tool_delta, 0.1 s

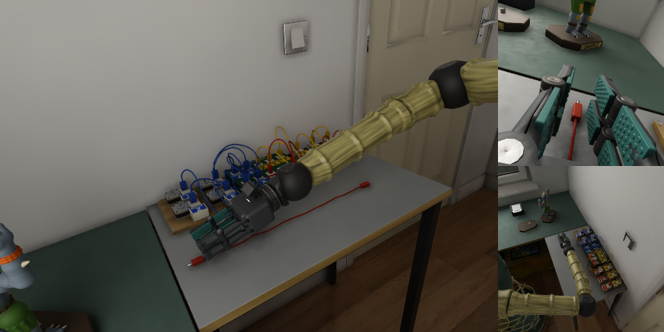R -135 404 467, -85 24 -47, -49 -1 87, 26. Base. Camera 1174, -5 46 89, 99 11 0

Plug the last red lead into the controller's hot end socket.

R497502506 B500500500
